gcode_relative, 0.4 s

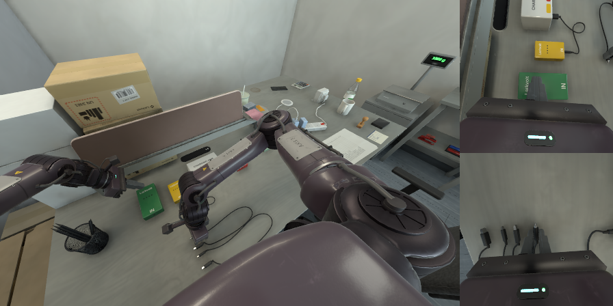R 336 -23 16, 0 17 -99, 100 -2 0, 9. L 600 90 105, -3 -57 -82, -100 5 0, 0. Base. Camera 124 -42 666, 57 -37 -74, -54 -84 0

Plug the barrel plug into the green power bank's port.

T1 G91 G1 X13.9 Y15.6 Z34.2 A-0.2 B0.1 C-21.7 S0.0
